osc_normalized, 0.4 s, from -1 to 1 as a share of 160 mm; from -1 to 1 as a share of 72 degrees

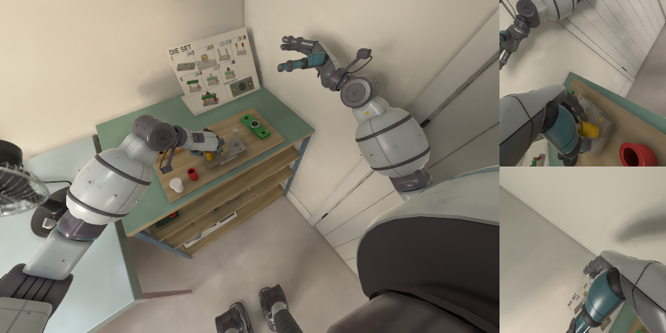R 680 -373 366, 56 83 -1, 83 -56 6, 119, tips 21 -14 152, 30 130 154, 6 130 155. L 638 -54 80, 39 -5 -92, 12 99 0, 35, tips 21 -30 153, 30 -86 154, 5 -85 154. Base. Camera 168 -28 653, 50 -22 -84, -40 -92 0

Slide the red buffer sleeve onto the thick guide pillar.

[0.000, 0.000, 0.000, 0.000, 0.000, 0.000, -1.00, 0.000, 0.000, 0.000, 0.000, 0.000, 0.000, 0.000, 0.000, 0.000, 0.000, 0.000, 0.025, 0.000, 0.000, 0.000, 0.23, -0.001, 0.015, 0.000, 0.000, -0.009, 0.000, 0.000, -0.010, 0.000, 0.000, 0.000, 0.000]
